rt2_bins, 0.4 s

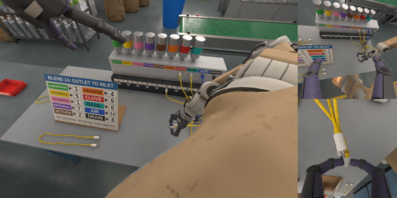R 181 -336 84, 23 25 -94, -73 69 0, 10, tips 0 -14 130, 0 12 130. L 365 -166 555, 11 -57 -82, -83 -51 25, 126, tips 0 75 146, 0 -74 147. Base. Head -45 52. Camera 67 -57 704, 43 -43 -79, -71 -71 0

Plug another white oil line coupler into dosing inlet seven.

0 128 128 128 128 128 128 255 128 128 128 128 128 128 128 128 128 128 128 128 0 128 128 128 128 128 128 128 128 128 128 128
